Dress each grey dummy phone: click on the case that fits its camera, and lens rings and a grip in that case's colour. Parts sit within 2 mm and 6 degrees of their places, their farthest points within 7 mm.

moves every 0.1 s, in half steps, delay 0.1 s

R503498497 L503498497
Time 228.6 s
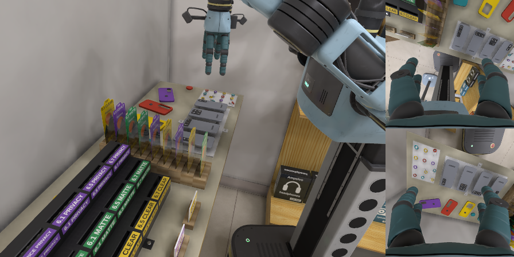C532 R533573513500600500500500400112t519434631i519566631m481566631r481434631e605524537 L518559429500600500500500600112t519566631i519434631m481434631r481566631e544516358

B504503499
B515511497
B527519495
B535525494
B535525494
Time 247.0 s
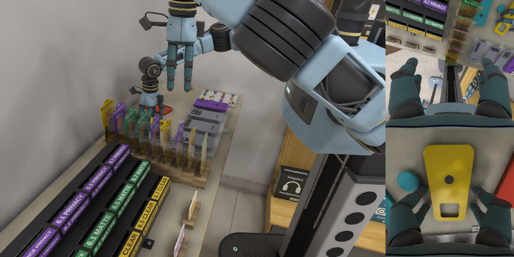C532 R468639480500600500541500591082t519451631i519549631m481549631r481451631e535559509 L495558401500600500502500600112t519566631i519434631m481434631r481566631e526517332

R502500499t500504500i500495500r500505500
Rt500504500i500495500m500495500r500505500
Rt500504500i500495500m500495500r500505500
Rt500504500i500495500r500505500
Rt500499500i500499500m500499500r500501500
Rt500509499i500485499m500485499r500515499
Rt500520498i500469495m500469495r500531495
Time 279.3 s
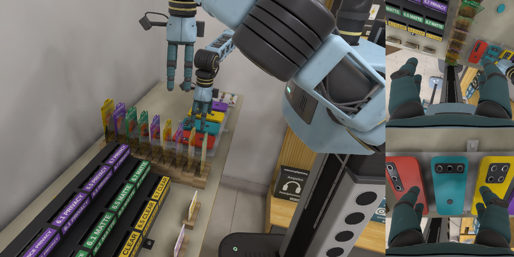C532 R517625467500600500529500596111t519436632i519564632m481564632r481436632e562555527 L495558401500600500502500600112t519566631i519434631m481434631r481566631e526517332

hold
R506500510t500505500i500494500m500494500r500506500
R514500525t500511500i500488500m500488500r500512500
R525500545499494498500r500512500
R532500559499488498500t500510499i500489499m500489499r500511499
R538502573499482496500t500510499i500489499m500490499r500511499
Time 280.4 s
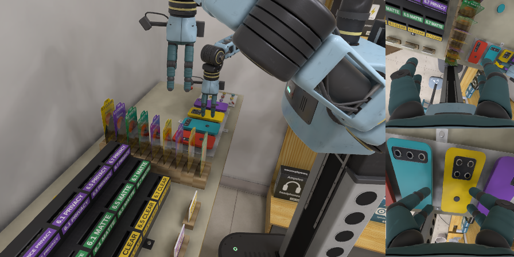C532 R527626487504600499514501599061t519461624i519539624m481540625r481461624e585554531 L495559401500600500502500600112t519566631i519434631m481434631r481566631e526517332

R545504590500474494500t500509491i500491491m500491490r500509491e580502489
R545504590500474494500t500508495i500492494m500492494r500508494
R545504590500474494500t500509497i500492497m500492497r500508497
R547502592502474493500t500504499i500497499m500496499r500503499
R547502592502474493500t500503498i500495497m500494497r500505497
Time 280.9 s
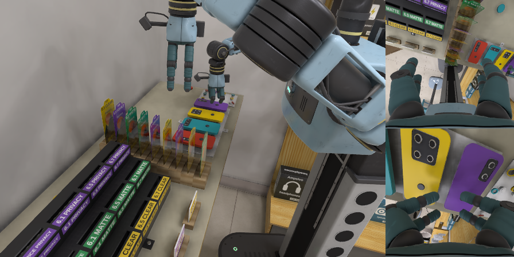C532 R535627505507600500496501600029t519478610i519523610m481524610r481477610e602554529 L495558401500600500502500600112t519566631i519434631m481434631r481566631e526517332

R544502591503474495500t500503500i500496500m500495500r500505500e545496482
R544502591503474495500t500503498i500495497m500495497r500505497e542498485
R544502591503474495500t500506497i500491495m500492495r500509495e535498486
R544504591503474495500t500501499i500498499m500498499r500502499e529496488
R544506591503472495500t500503499i500495498m500495498r500505498e525496489
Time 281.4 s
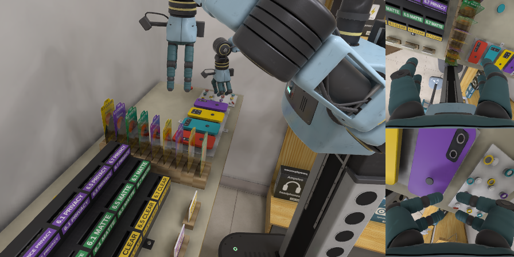C532 R544628524511599502478500598016t518483607i519516607m481516607r481484607e612553526 L495559401500600500502500600112t519566631i519434631m481434631r481566631e526517332

R544514589503472495500t500498502i500503503m500503503r500497503
R542524586503474495500t500499502i500503503r500497503
R535536572503476495500t500498502m500503503
R527546556503478495500
R516546534503482497500
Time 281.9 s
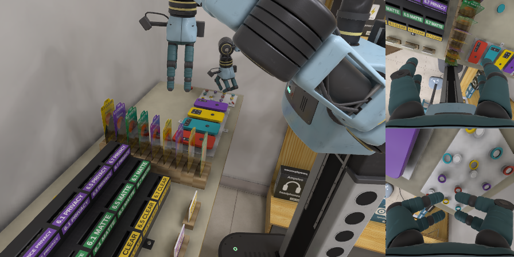C532 R552631542514599505461500592016t518484609i519516608m481516608r481484608e616552525 L495558401500600500502500600112t519566631i519434631m481434631r481566631e526517332

R510542518503488497500
R505528506
hold
hold
hold
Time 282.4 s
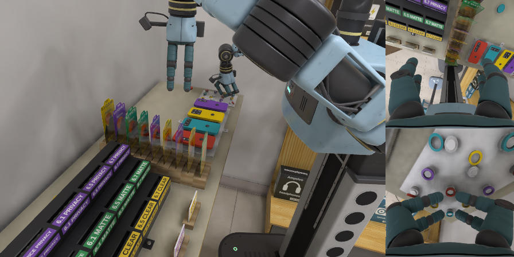C532 R554639547516598508454500589017t519483609i519517609m481517609r481483609e613551526 L495559401500600500502500600112t519566631i519434631m481434631r481566631e526517332

hold
R502502499t500505500i500495500m500495500r500505500
R500504500
Rt500505500i500495500m500495500r500505500
Rt500505500i500495500m500495500r500505500
Rt500499500i500501500m500495500r500505500
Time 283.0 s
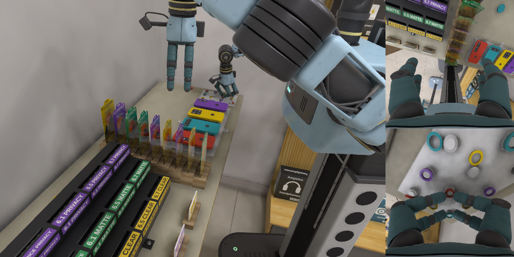C532 R554640547516598508454500589009t519488609i519513609m481513609r481487609e612552526 L495559401500600500502500600112t519566631i519434631m481434631r481566631e526517332

Rt500499500i500501500m500495500r500505500
Rm500495500r500505500
Ri500499500m500499500r500501500
Rt500503498i500495497m500497497r500503497
hold
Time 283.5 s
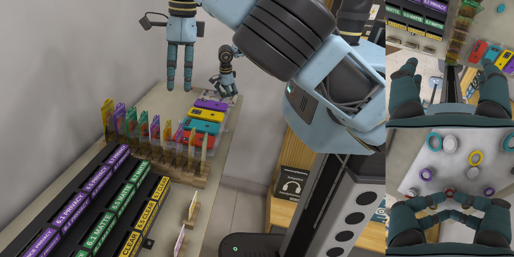C532 R554640547516598508454500589009t518488609i519513609m481507610r481493609e612552526 L495559401500600500502500600112t519566631i519434631m481434631r481566631e526517332

Ri500496498
Rt500503499i500496498m500497498r500503498
R502496499m500497498
R502480499e510504497
R500460494r500503498e519504492
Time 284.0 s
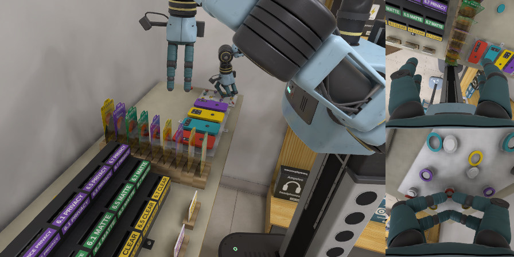C532 R554640547516598508454500589006t519489608i519511608m481506608r481494608e612552526 L495559401500600500502500600112t519566631i519434631m481434631r481566631e526517332

R491438474i500495498
R481426447t500503498i500495497m500496498r500504498
R468436417t500504498i500494496m500495497r500504497
R459456393500500500500r500505497
R451476378t500505497i500493495m500494496r500506496e460508518
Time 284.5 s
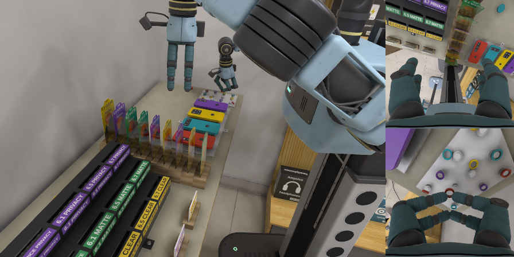C532 R551629541515599508454500589005t519489608i519511609m481506608r481494608e615551525 L495558401500600500502500600112t519566631i519434631m481434631r481566631e526517332

R448488371i500492495
R448496368
R448498365
R448498365
R448498365
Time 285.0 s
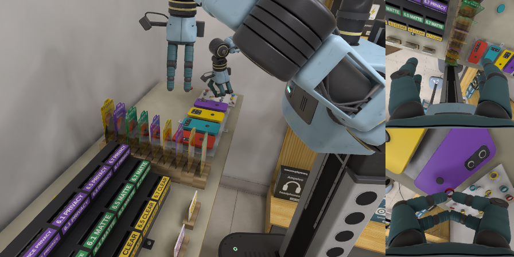C532 R541626516515598509454499589005t519489609i519511609m481506608r481494608e604552529 L495559401500600500502500600112t519566631i519434631m481434631r481566631e526517332

R448498365
R448500365
R448500365
R448500365
R448498365e352510466
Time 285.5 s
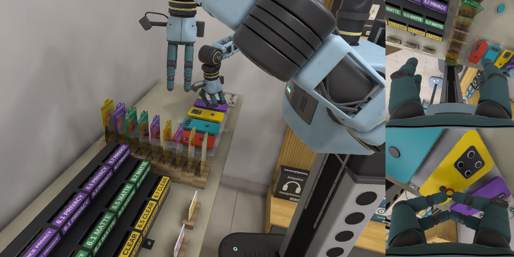C532 R530626490515598509454499589005t519489609i519511609m481506608r481494608e580555531 L495559401500600500502500600112t519566631i519434631m481434631r481566631e526517332

R447498364e349504450
R445498365e355502437
R447500367e365506428
R448500371
R452504376
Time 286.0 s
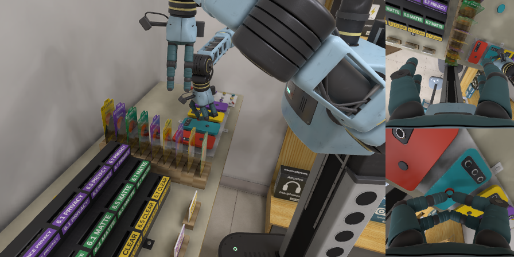C532 R519626464516598509454500589005t519489609i519511609m481506608r481494608e551556522 L495559401500600500502500600112t519566631i519434631m481434631r481566631e526517332

R461510396
R471516420
R483512452
R492508475
hold
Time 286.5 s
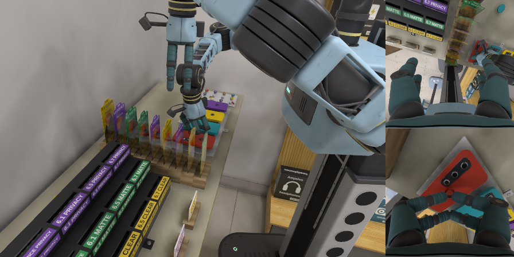C532 R511628445516598508454500589005t519489609i519511609m481506608r481494608e535559508 L495559400500600500502500600112t519566631i519434631m481434631r481566631e526517332

hold
hold
hold
R502512499t500507495i500489491m500491493r500509493
R503522500t500508494i500488490m500490492r500510492
R503526500
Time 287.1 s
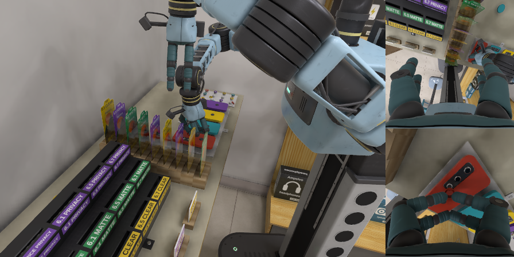C532 R511629444515599508454500589005t519489609i519511609m481505608r481494607e534559507 L495559400500600500502500600112t519566631i519434631m481434631r481566631e526517332

R503522500i500487490
R502520499t500507496i500489492m500492494r500508494
R502518499t500505498i500493495m500495497r500505497
R502520499t500504498i500494496m500496498r500504498
R502524499t500505497i500493495m500495496r500505497
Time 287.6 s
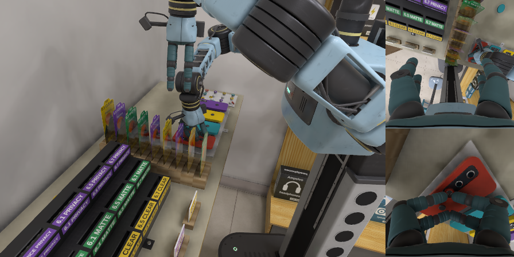C532 R511634444515599508454500589005t519489609i519511609m481505608r481495608e534561507 L495558400500600500502500600112t519566631i519434631m481434631r481566631e526517332

R502530499502500499500i500491494m500493495r500506495
R500532500t500506497m500492494r500508494
R500530500t500506497i500489494m500491493r500509493
R498526501t500507497i500487494m500490492r500510492
R498508501m500490491
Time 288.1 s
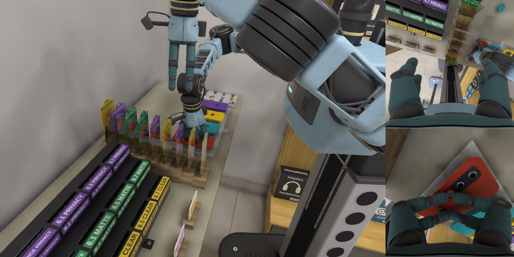C532 R511635443513599507454500589006t519490606i519512606m481505608r481495608e534562507 L496558400500600500502500600112t519566631i519434631m481434631r481566631e526517332

R498490501
R500488500
R500490500
hold
hold
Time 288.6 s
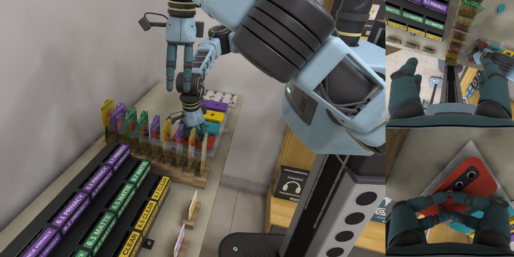C532 R511634444515599508453500589005t519489608i519511609m481505608r481495608e534562507 L495559401500600500502500600112t519566631i519434631m481434631r481566631e526518332

Rt500509493i500488490
hold
R502496499t500507495i500490493m500492494r500508494
R502498499t500502498i500497497m500497498r500503498
R502496499t500499500i500501500m500501500r500499500
R503482503t500496500i500504500m500503500r500497500
R505466512t500494500i500506500m500505500r500495500
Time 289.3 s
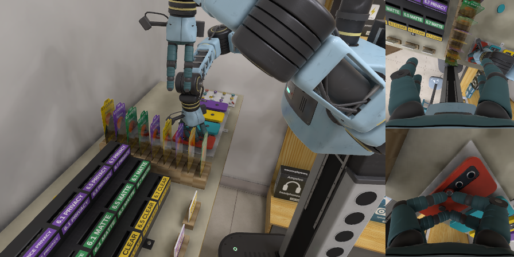C532 R511634444515598508454500589005t519489609i519511609m481506608r481494608e534562507 L495558400500600500502500600112t519566631i519434631m481434631r481566631e526517332

R512460545t500494500i500506500m500509500r500491500
R519468581t500497500
R525480613i500502500
R530488627m500503501r500497501
R531494634
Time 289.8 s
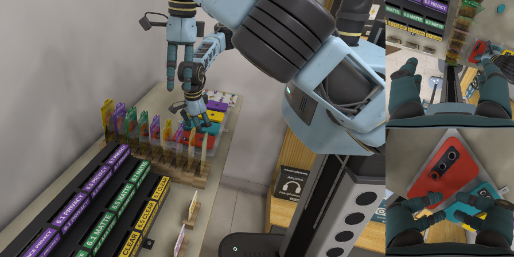C532 R513628454515599508454500589018t519483609i519517609m481515609r481485609e542558515 L495559400500600500502500600112t519566631i519434631m481434631r481566631e526517332

R532498636m500501500
R532500639m500501500r500499500
R532500639
R533500640
R533498640
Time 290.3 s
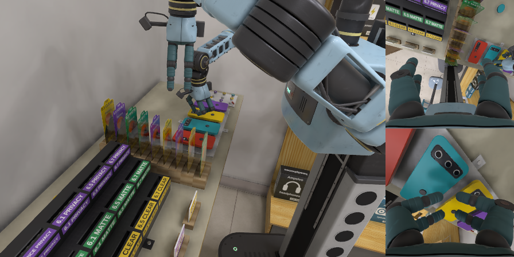C532 R518628479515599507454500589018t519483609i519517609m481516609r481484609e565556528 L495558401500600500502500600112t519566631i519434631m481434631r481566631e526517332

R533498640
R532498639
R532498639
R532498639
R532498639e563498496 Le500500500
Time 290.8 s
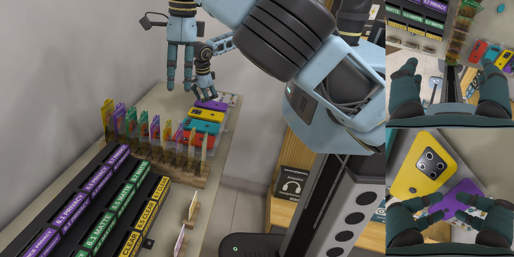C532 R524627509515599507454500589018t519483609i519517609m481517609r481483609e585554531 L495558401500600500502500600112t519566631i519434631m481434631r481566631e526517332

R532498639
R532500639
R532500639
R532502639
R530508637
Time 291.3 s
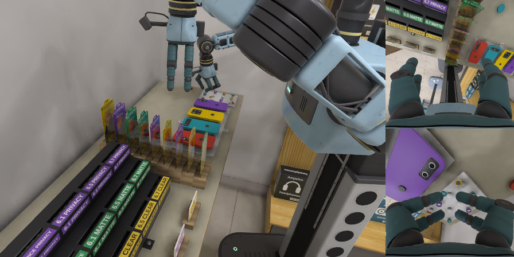C532 R530628537515599507454500589018t519483609i519517609m481517609r481483609e596553531 L495558401500600500502500600112t519566631i519434631m481434631r481566631e526517332

R528524626
R524542611
R517556578
R511558546
R507542520
